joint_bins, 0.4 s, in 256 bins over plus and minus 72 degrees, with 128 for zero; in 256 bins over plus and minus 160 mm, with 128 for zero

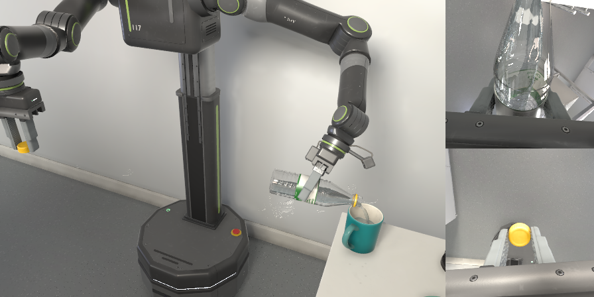R joints 78 -10 29 8 -103 -165, 676 27 288, 0 -1 -100, 19 -98 1, 30. L joints -26 70 87 114 -37 54, 377 564 118, 57 -30 -76, 81 12 57, 56. Torso joints 820. Camera 1107 704 673, -77 -38 -51, -43 90 -1

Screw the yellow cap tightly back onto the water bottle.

128 128 128 128 128 128 0 128 127 130 120 130 132 118 128
